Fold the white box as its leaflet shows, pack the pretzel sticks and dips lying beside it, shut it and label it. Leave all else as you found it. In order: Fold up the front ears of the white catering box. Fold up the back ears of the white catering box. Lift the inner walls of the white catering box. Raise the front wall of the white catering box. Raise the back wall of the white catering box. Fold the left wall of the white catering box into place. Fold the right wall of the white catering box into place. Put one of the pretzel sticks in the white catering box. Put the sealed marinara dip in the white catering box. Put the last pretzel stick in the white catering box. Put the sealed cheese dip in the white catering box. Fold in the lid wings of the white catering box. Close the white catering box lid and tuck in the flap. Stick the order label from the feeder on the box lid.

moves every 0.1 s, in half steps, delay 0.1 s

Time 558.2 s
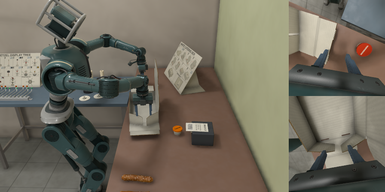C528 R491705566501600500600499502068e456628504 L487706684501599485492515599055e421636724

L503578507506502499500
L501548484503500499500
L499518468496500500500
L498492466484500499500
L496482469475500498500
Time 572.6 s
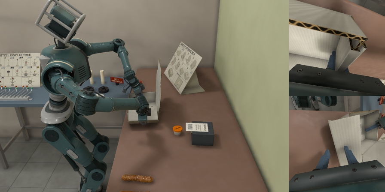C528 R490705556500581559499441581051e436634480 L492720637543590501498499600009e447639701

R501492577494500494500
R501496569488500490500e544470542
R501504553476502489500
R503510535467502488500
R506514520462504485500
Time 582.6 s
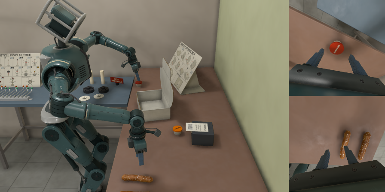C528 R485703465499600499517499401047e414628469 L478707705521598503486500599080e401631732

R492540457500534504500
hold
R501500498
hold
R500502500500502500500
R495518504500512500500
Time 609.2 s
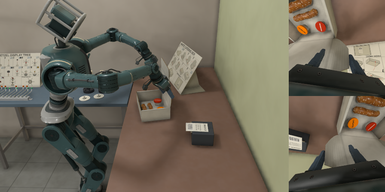C528 R526678575543587525448501585074e456621503 L515678651548587488526499597073e438621711

R465504537502528501500 L475502453497470501500
R471506534502532501500 L484504459499468502500
R475502536500534500500 L488502459499468502500e534484455
R480500535500532500500 L490500460500470500500
R488500523500520500500 L496500473500480500500
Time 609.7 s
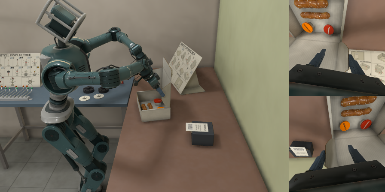C528 R517678583549586514472500596071e458618509 L508678640550587500500500600071e444619704

hold
hold
hold
R498500499498502511460 L499500502496498509460
R499500494497504519460e505492515 L497500505495496518460
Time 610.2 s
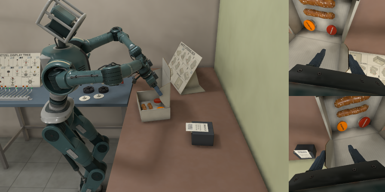C528 R515678586549587509481500598071e460617514 L508678637549587505491500600070e446618700

R500498496497506524460 L496500507497494524460
R500498493497506524460 L496500507497494524460
R500500493497506524460 L497500505497494524460
R500500493497506524460 L498500506497494524460
R499500494497506524500 L498500506497494524500
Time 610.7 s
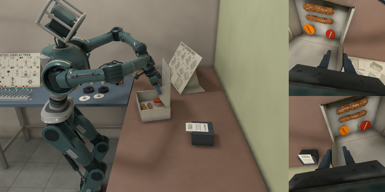C528 R515678584532595505486500599032e461616517 L507678639532595504486501599032e448618698

R500500493497506524500 L497500508494494525500
R500500493497506524500 L497500508494494525500
R502500494498506522500 L497500505496496521500
R499502497500504514500 L497502498497498515500
R498504496500502504500 L495506497498498506500
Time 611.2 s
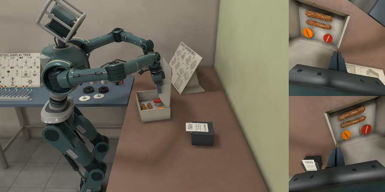C528 R515678582512599501491500600003e463617523 L507678641512599502480500598003e450618694

R489512495502502489500 L488512497500500488500
R478520493503502476500 L478520498502500475500
R472526492506500468500 L472524496504500467500
R472528492506500468500 L474528495503500466500
R474528493506502468500 L476528497503500466500
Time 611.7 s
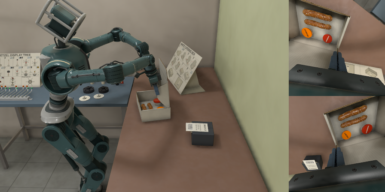C528 R511680582526597503491499600003e461617516 L503680640525597505480500598002e447618699

R475528494505502470500 L476528497503500469500
R477530495506500468500 L478530498503500466500
R479532496506500468500e493512481 L481532497503500466500
R481532497506500468500 L482534498503500466500
R482532498506500468500 L482534498503500466500
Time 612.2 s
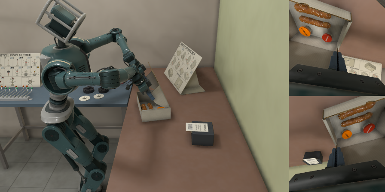C528 R505688580557582507491497600003e458620507 L497688639556582509481502598002e445623703

R485532497506500468500 L484534499503500466500
R487532499508500469500 L487534499503500469500e511530490
R488528500506498473500 L489530498501498472500
R488526504506498475500e512504526 L489526498502498475500
R492520502506498480500e522436559 L491522499501500479500e511526486
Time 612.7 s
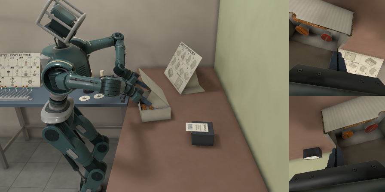C528 R501696580578562510490496599003e459629508 L493696639577562512482504598002e447631700

R495512497503498488500e517430559 L494514501501502487500e508510488
hold
hold
hold
R500498500
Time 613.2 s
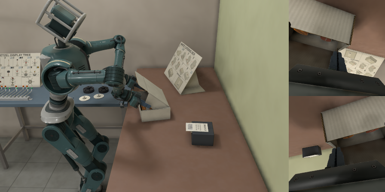C528 R501698580582555511489496599003e461620516 L492698639582556512483504598002e448632699

R500498500503500502537
hold
R500498500502500501500
hold
hold
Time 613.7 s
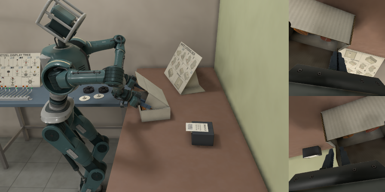C528 R501698580582556511489495599026e461620516 L492698639582556512483504598002e448632699

hold
R491502499498498503500
R468502494494496513500e492500478
R450502489491496521500e488500474
R442504487491496525500
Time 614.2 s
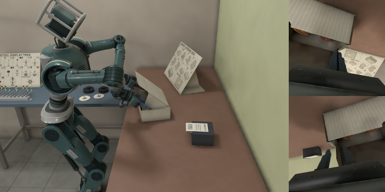C528 R498698579580559512488496599040e461619514 L492698639582556512483504598002e448632699

R450502475497500524500e482490465
R470494443512516522500e459512416 L498500499
R490482415526532519500e431532378
R500470407532542521500e416522379
R504452427530546527500
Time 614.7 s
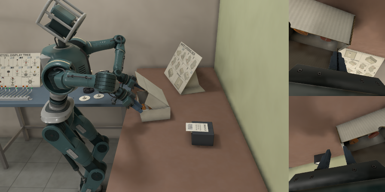C528 R488696565566574509503486599040e447622491 L492698639582556512483504598002e448633699

R510424462526550533500
R515402488520552539500
R514390504518552542500
R509394515520552543500
R507398530521554542500
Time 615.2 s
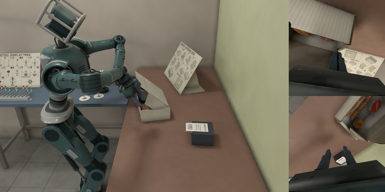C528 R490677558545589502546474585040e441612488 L492698639582556512483504598002e448633699

R499416554518554535500e530450560
R491436584515554524500e539450580
R482462605511554516500e543458592
R479480615510552511500e541466600
R473498613509550508500e534474598
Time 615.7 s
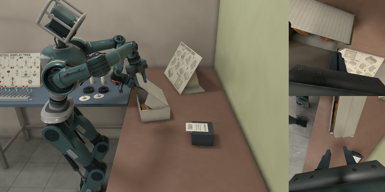C528 R490657574520598502586481548040e449600505 L492698639582556512483504598002e449633699

R466524604509546504500e528488587
R464548582509536501500e523502567
R469564544504520500500e518514535
R478558512e511516512
R489534498
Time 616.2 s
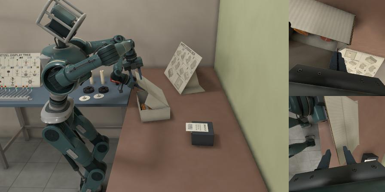C528 R482664598517599502597483515040e457598525 L492698639582556512483504598002e449633699

L500500500
R498504499
hold
L500500500497500501516
hold
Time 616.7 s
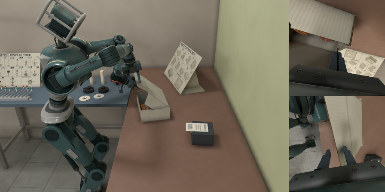C528 R481668598518598502597482514040e457599525 L492698639582556512483504598002e449633699

hold
hold
hold
hold
L491500499501500506500
L469500497502502515500
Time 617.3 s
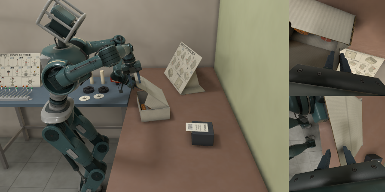C528 R481668598517598502597483514040e457599525 L492698639582556511483505598018e448633699

L449502494502504523500
R498502499 L442504494503506525500
L449504513500506526500
L468500558494510520500
R498504499 L493500593490510520500
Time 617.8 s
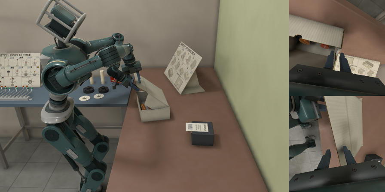C528 R481668598517598503597483514040e457599525 L480698642569572507488502599018e442628707

R494508501 L522502592486510529500
R491514499 L551502568486506541500
R488518497 L579502536488502549500e496478500
R485520497 L592502509490500553500e547502464
R486522496 L589506488492500554500
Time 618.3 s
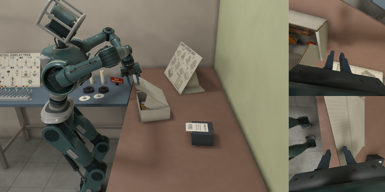C528 R478671597517598502597483514040e458600525 L492699657543590496490509599018e429622719

R485522497 L578508474490502553500
R485524497 L552512452492502542500
R485522497 L531518441495500530500
R485524497 L511536460499500516500
R486522496 L503548488
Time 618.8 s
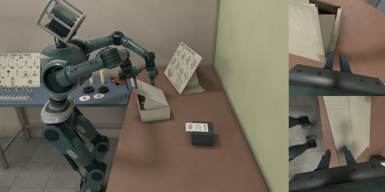C528 R475677597517598502597482514040e458601525 L507702647507599490487510599018e447626701

R492514497 L498538503
L498538503
L498538503
hold
R503510499501502503500
R489544498499502509500
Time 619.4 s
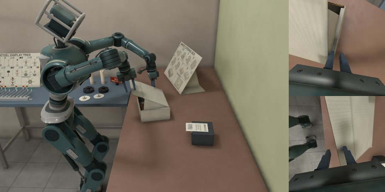C528 R473679597518598502597482514040e459602524 L507703647507599489487512598018e448628699

R477580495496500517500
R476598497496500521500
R482596498496500521500
R487586499498500518500e515548514
R488578497497500515500
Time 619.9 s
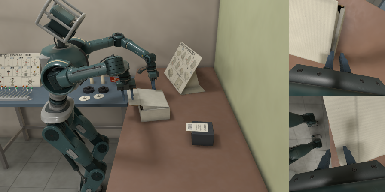C528 R467696596505600500599495514040e463613527 L507703647507599489487512598018e448628699

R488568497499500513500
R483566496498500511500
R485570497499500509500
R494558498
R498538499
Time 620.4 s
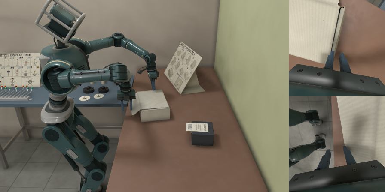C528 R464713595496600499599504514040e465623530 L507703647507599489487512598018e448628699

R506514502
hold
hold
R517482504
R526464505
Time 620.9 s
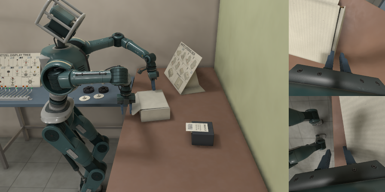C528 R463718595495600499599505514039e466626531 L507703647507599489487512598018e448628699

R536442507
R536434507
R540436509
R546446510
R556466512
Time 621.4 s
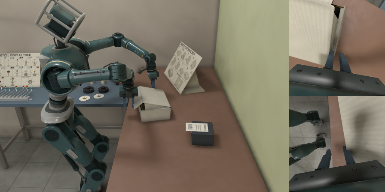C528 R468706596494600499599506514038e465620529 L507703647507599489487512598018e448628699

R558488513
R543508511e503504514
R523520508
R509518504
hold
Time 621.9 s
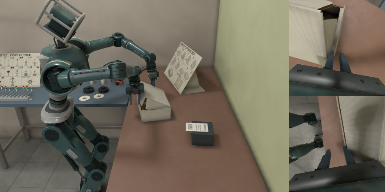C528 R477703597495600499599505514039e465620530 L507703647507599488487512598018e448628699

hold
R511506502
R511504502
R510494499
R510484499
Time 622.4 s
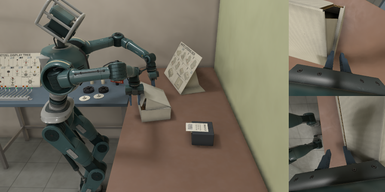C528 R477704597497600500599503514039e465620530 L507703647507599489487512598018e448628699

R514484500
R518494502
R515508503
R512520500
R509520501
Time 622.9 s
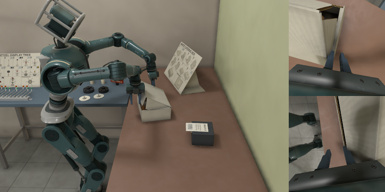C528 R478702597496600500599504514039e465620530 L507703647507599488487512598018e448628699

hold
hold
R512506500
R513500501
R515506503
R513516501
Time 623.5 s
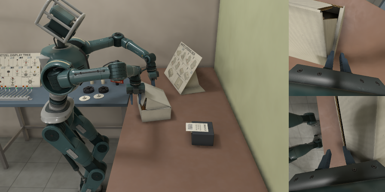C528 R479702597495600499599505514038e465620530 L507703647507599489487512598018e448628699

R511518502
hold
hold
R509516501 L490492505500500504500
L482448503492500505500
R507516500 L482412491481500504500
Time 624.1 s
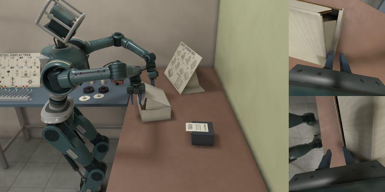C528 R479703597496600500599504514036e465620530 L505699647505599486487515598018e447626701

L486408474472500503500e474472529
L501446446472500503500
R506516499500500500500 L515490424478500500500
R506518499502500494500 L512526441487500499500
R506520499503500485500 L502538475
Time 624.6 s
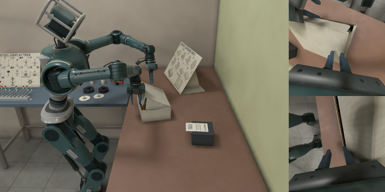C528 R479703597498600500599502514037e465620530 L504688634505594467486534593018e447625701

R506522499502500478500 L494538498
R507522500503500476500 L493536500
R507520500503500485500 L493536500
L497526501
hold
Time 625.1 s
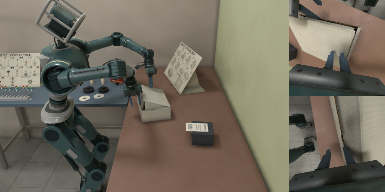C528 R479704597514599502598486514039e464617530 L503693633505594466486534593018e446627702

hold
R506496499499498502493 L502512501
R501480498500498500500 L502516501
R475466494502500489500e490462494 L502518501
R454456487502502478500e485446490 L497518501
R478460460496506473500 L494524501
